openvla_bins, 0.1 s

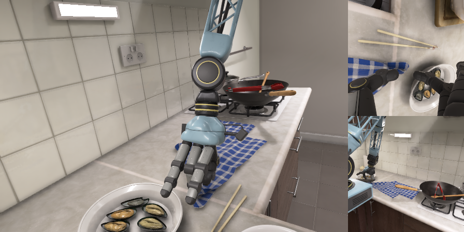R 69 175 552, -7 100 0, -51 -3 -86, 33, tips 0 -29 159, 30 122 159, 0 27 161, -30 121 161. Camera 390, -12 -94 -31

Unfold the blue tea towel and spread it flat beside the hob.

133 115 134 130 132 127 59 128 128 127 128 128 128 128 128 128 128 129 128
